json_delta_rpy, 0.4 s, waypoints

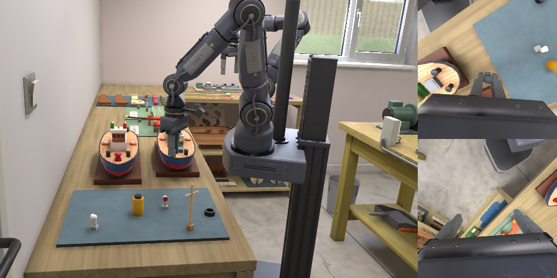R 227 -421 324, 0 1 -100, 43 90 1, 110. L 312 323 136, 0 0 -100, 23 97 0, 17. Base. Camera 4 1571 563, 15 -95 -28, -98 -17 6

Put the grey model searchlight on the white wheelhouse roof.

{"right": {"position": {"x": 0.4, "y": 0.1, "z": 0.0}}, "left": {"position": {"x": 141.4, "y": -42.4, "z": 72.6}, "rotation": {"roll": -0.1, "pitch": -0.3, "yaw": 21.4}, "grip": 0.00}, "base": {"forward": 0.2, "left": 0.0, "turn_left": 0.0}}
